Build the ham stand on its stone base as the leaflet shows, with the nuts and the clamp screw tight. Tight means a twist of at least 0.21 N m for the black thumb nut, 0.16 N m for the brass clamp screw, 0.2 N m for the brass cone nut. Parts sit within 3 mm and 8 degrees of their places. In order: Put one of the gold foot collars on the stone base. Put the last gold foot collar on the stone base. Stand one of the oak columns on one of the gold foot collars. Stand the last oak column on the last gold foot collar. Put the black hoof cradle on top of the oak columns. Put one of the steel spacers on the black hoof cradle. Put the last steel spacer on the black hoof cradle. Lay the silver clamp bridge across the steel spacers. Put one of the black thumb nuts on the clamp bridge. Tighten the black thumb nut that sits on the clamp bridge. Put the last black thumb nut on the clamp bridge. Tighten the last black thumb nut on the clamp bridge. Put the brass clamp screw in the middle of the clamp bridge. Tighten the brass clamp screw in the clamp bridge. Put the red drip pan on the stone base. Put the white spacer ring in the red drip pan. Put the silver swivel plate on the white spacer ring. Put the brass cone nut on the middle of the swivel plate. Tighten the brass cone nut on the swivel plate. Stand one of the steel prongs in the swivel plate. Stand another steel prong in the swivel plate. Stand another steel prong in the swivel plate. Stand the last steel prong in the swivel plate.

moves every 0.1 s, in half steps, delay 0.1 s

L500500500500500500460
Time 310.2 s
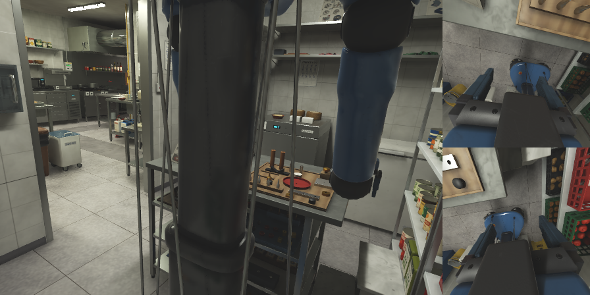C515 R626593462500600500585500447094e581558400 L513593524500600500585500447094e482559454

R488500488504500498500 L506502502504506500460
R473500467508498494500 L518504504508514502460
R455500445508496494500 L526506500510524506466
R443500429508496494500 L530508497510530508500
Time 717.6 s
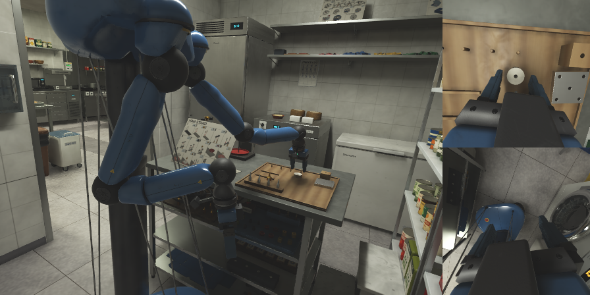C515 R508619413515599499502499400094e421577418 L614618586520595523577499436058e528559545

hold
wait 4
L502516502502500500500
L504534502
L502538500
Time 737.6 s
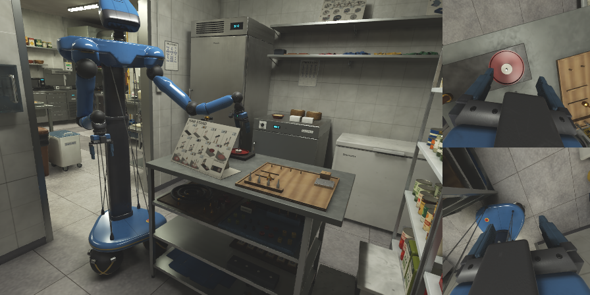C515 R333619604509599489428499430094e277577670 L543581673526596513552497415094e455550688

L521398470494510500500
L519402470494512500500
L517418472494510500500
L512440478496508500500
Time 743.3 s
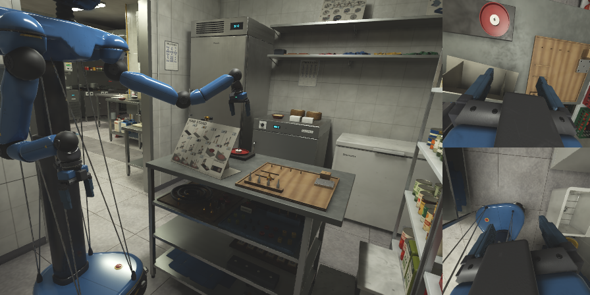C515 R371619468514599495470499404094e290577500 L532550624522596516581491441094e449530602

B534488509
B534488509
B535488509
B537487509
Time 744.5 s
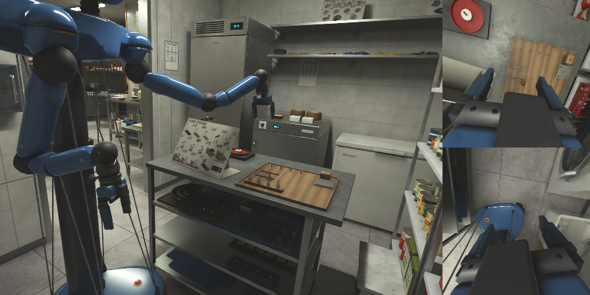C515 R418619440514599496479499402094e335577464 L565551609520596517585491449094e484530580

B541486511
B541486510
B541486510
B542486511
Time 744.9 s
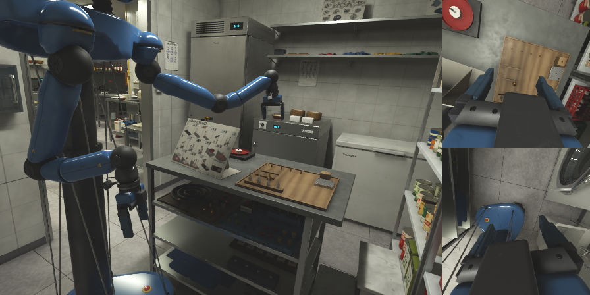C515 R436619430514599496482499402094e352577452 L577551605520596518587492451094e498530572

B542485511
B541485510
B541486510
B541486510
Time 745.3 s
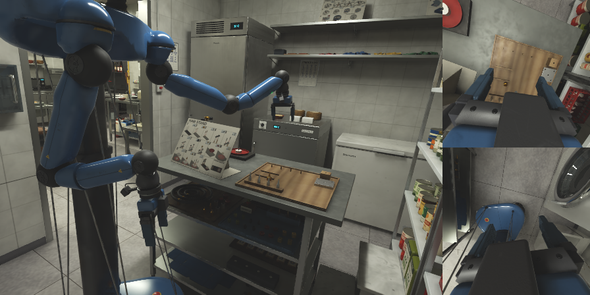C515 R455619421514599497485499401094e370577440 L590551600519596519589491454094e511530565

B541486511
B540486511
B540486510
B539486510
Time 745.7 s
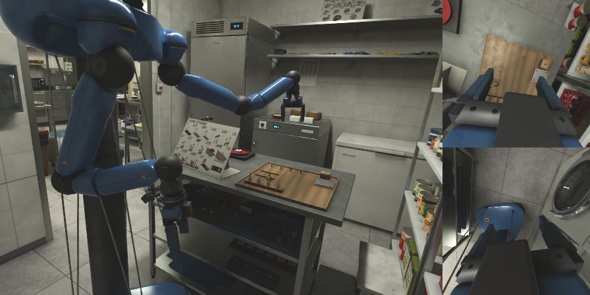C515 R473619413515599497489499401094e388577429 L603551597518596519590491457094e525530559

B538487510
B538487510
B538487509
B537487509
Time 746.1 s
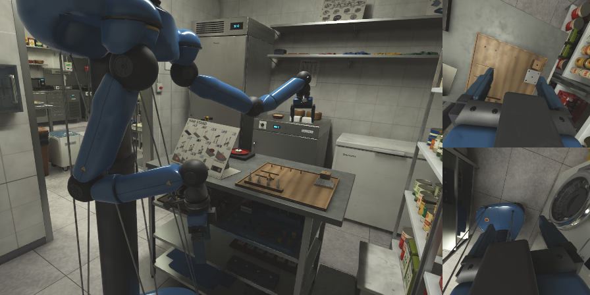C515 R491619406515599498492499400094e405577420 L615551593518596520591492460094e538530553

B536487509
B535488509
B534488509
B533488509
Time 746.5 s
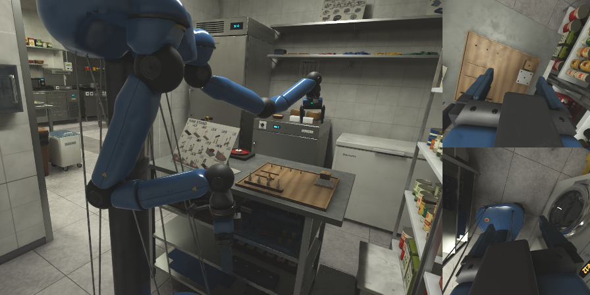C515 R508619399515599498494499400094e422577411 L626551590517596520592492463094e551530548

B532489508
B531490508
B530490508
B529490507
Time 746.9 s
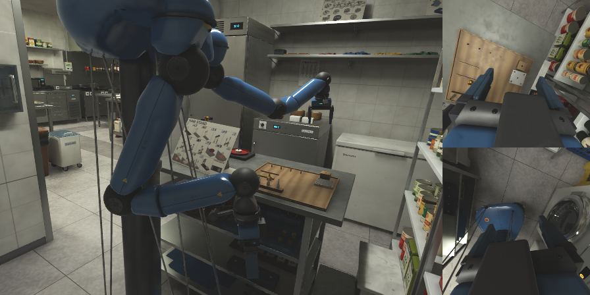C515 R523619394515599499497499400094e437577403 L636551588517596521593492465094e562530544

B527490506
B526490507
B525491507
B523492506
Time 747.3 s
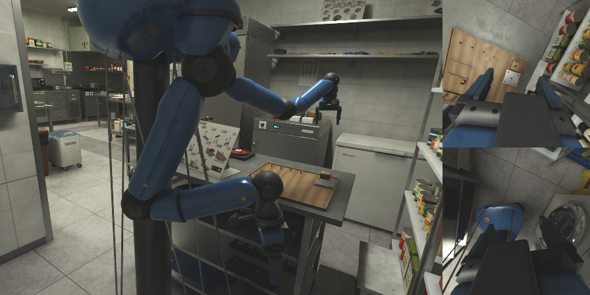C515 R536619390515599499499499400094e449577397 L645551586516596521594492467094e572530541

B521493505
B520493505
B519493505
B518494505
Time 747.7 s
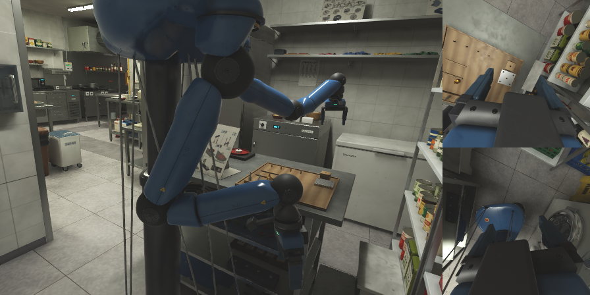C515 R546619387515599499501499400094e460577393 L652551585516596521595492469094e580530538

B516494504
B514495503
B512495503
B511496503
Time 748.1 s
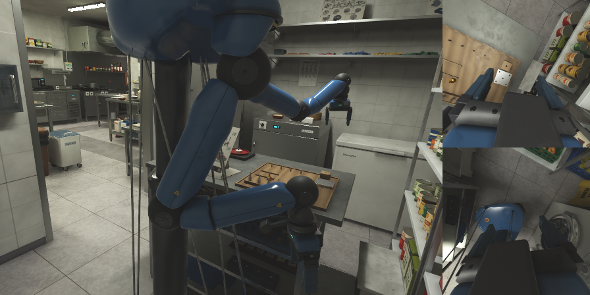C515 R554619385515599499502499400094e467577389 L658551584515596522595492470094e586530536

B510497503
B508498502
B506498501
B504498501
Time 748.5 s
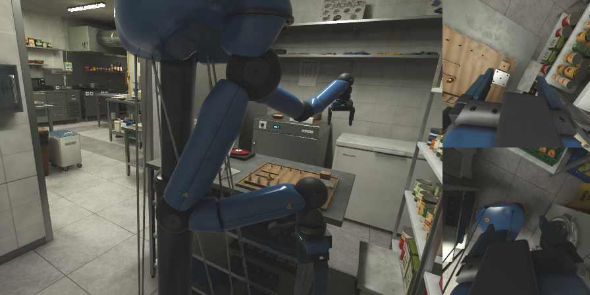C515 R559619384515599499503499400094e472577388 L661551584515596522595492471094e589530536

B503499501
hold
hold
hold
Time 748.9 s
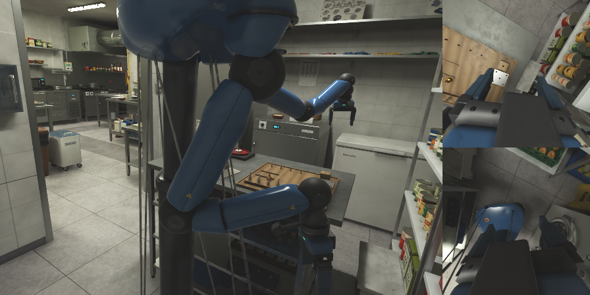C515 R560619383515599499503499400094e474577387 L662551584515596522595492471094e591530535

hold
hold
hold
L492526490498502502500
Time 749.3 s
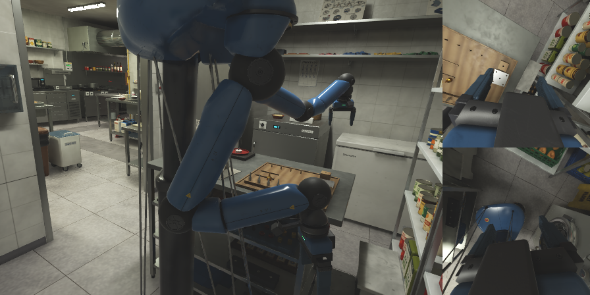C515 R560619383515599499503499400094e474577387 L662551584515596522595491471094e591530535

L482554480496506504500
L477578472494510506500
L473590467492510508500
L471598463492510508500
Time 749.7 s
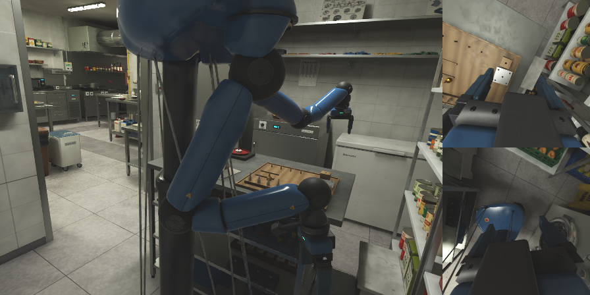C515 R560619383515599499503499400094e474577387 L658564579513598518594494466094e587538533

L473596463492510508500
L471596463492510508500
L469596463492510508500
L469596463490510508500
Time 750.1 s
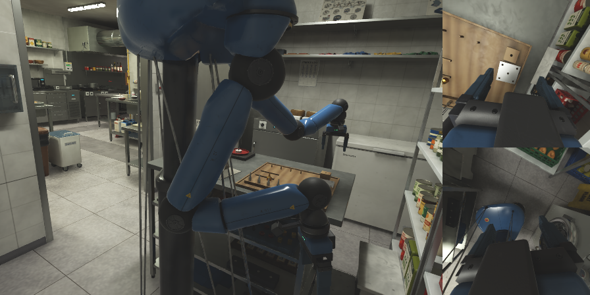C515 R560619383515599499503499400094e474577387 L651585571508599511591497459094e581550528

L471596463490510508500
L473594465492510508500
L473588465492508508500
L478576474494506506500
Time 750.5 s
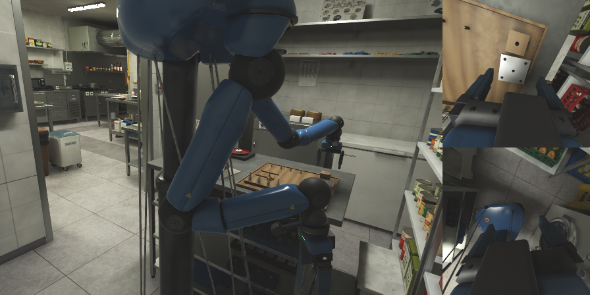C515 R560619383515599499503499400094e474577387 L645607563502600503588499453094e574559524

L484562482496506504500
L490544490
L496528496498500500500
L498514498
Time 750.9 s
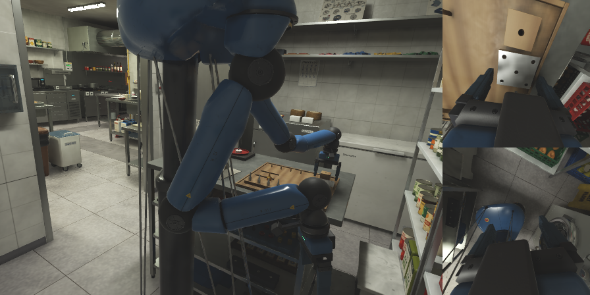C515 R560619383515599499503499400094e474577387 L642619559500600501587500450094e571563522

L500504500
hold
L500498500
hold
hold
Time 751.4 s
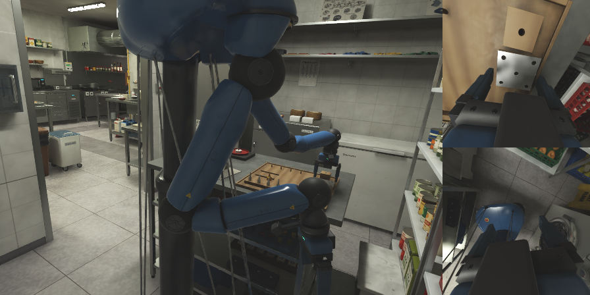C515 R560619383515599499503499400094e474577387 L642620559500600500587500450094e571563522

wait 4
L500498502
hold
hold
hold
L500516500
L502530498
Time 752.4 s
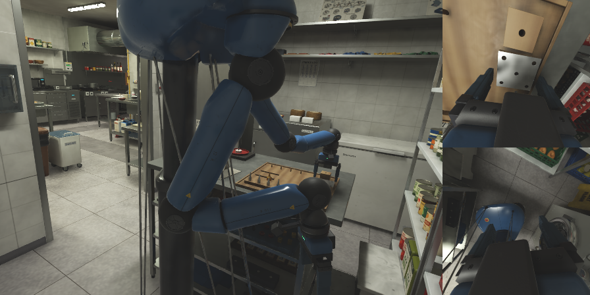C515 R560619383515599499503499400094e474577387 L642620560500600500587500450094e571563522

L502528498
L500520500
hold
hold
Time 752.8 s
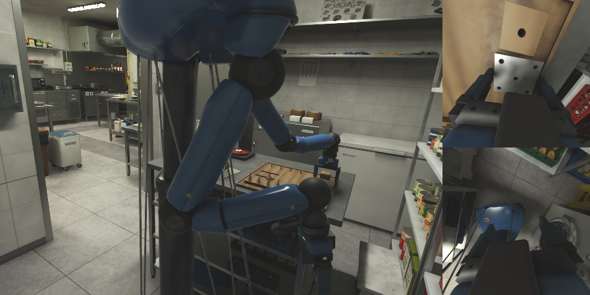C515 R560619383515599499503499400094e474577387 L642626559500600500587500450094e572563522

L500500500
L500500500
L500500500500500500460
L500498500500500500460
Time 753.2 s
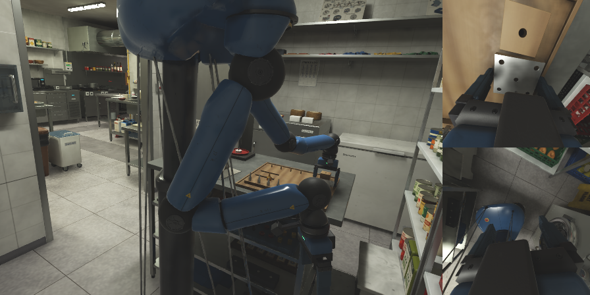C515 R560619383515599499503499400094e474577387 L642626559500600500587500450094e572563522

L500500500500500500460
hold
L500500500500500500460
L500500500500500500490
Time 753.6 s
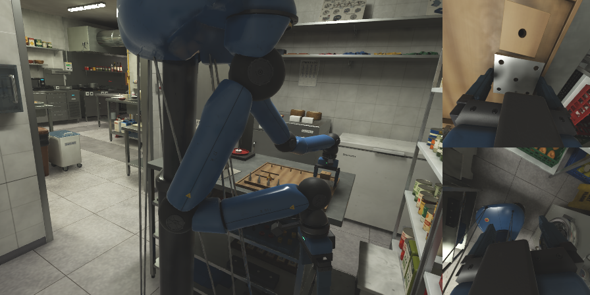C515 R560619383515599499503499400094e474577387 L642626559500600500587500450092e572563522

L500500500500500500490
L500500500500500500490
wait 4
L500474500
L504448502500500498500
L514424508502500496500
L522410512504500494500
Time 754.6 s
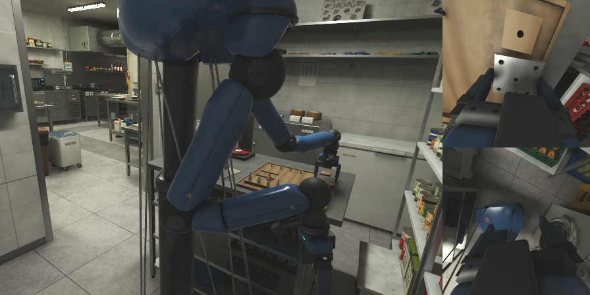C515 R560619384515599499503499400094e474577387 L643619560501600500587499450092e571563522

L528402515504500494500
L530406515504500494500
L532408517504500492500
L532408517504500492500
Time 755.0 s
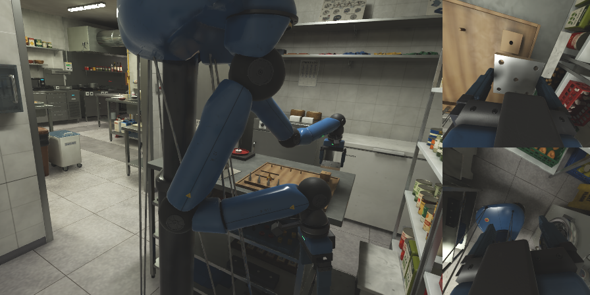C515 R560619383515599499503499400094e474577387 L649599563506600503587497450092e576558524

L532406519504500492500
L534406519504500492500
L534408519504500492500
L534410517504500492500
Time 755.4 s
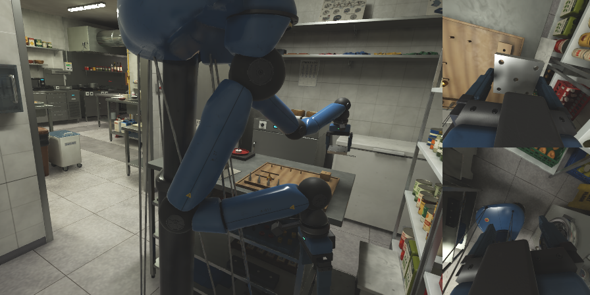C515 R560619383515599499503499400094e474577387 L656579567512599507586493450092e582549528

L536412519504500492500
L536414519504500492500
L528430515504500492500
L520450510502500494500
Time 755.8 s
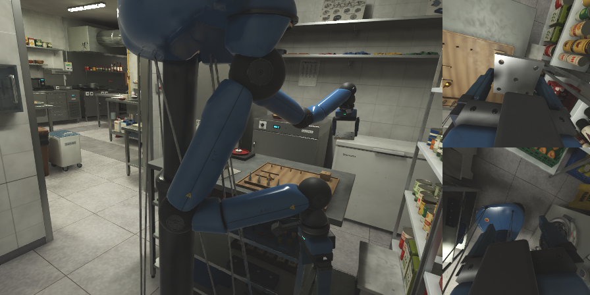C515 R560619383515599499503499400094e474577387 L664560571517598509586490450092e589537531

L510472506
hold
hold
hold
R500490500e500490500 L500486498e500490498
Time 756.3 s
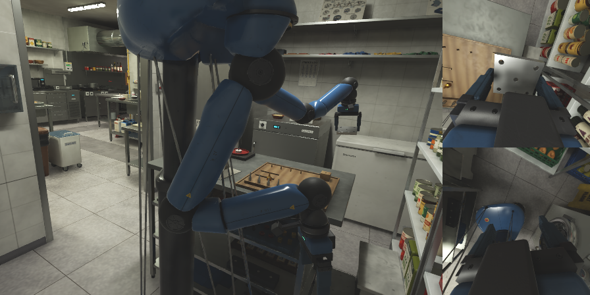C515 R560619383515599499503499400094e474577387 L666556573519598510586488450092e591532532

R500472500e500474500 L500470498e500474498
R498460498e500462500 L498456498e500462500
R498456498e500460500 L496454500e500460500
R498460500e500460500 L498458500e500462500
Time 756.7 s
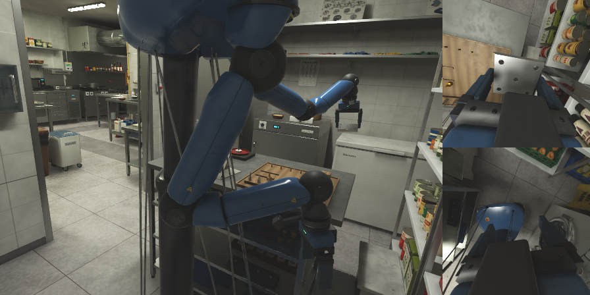C515 R560613383515599499503499400094e474573387 L666551572519598510586488450092e591527532

R500472500e498466500 L500470500e498470498
hold
hold
hold
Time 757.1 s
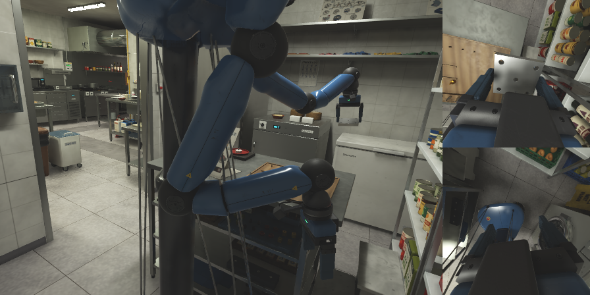C515 R560607383515599499503499400094e474566387 L666545573519598510586488450092e591521532

hold
hold
hold
B498501499
B493502499
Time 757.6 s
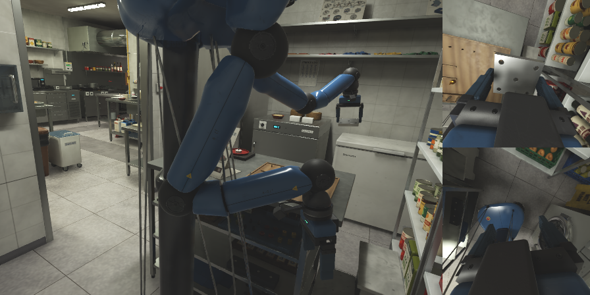C515 R560607383515599499503499400094e474566387 L666545572519598510586488450092e591521532

B489504498
B485506497
B481507496
L494494502 B476508496
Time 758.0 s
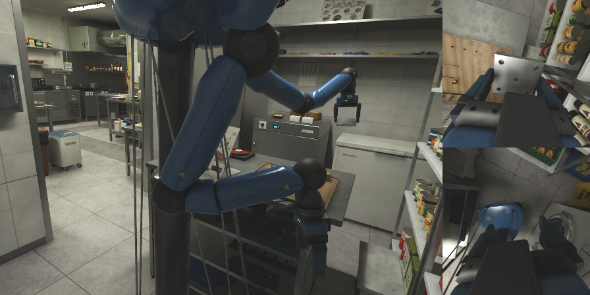C515 R555607385515599499502499400094e469566389 L662545573519598510585489449092e587521534

B473510495
B469511494
B466512493
B462514492
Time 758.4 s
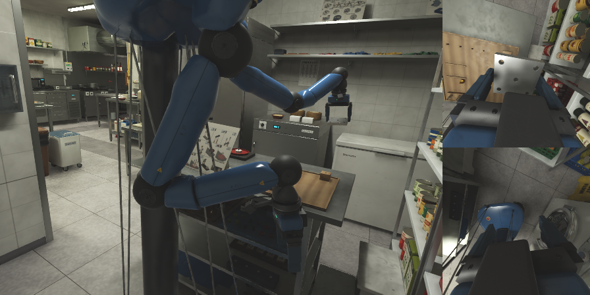C515 R541607389515599499501499400094e457566394 L652545576519598509584489448092e577521537

B459515492
B456516491
B453517491
B450519490
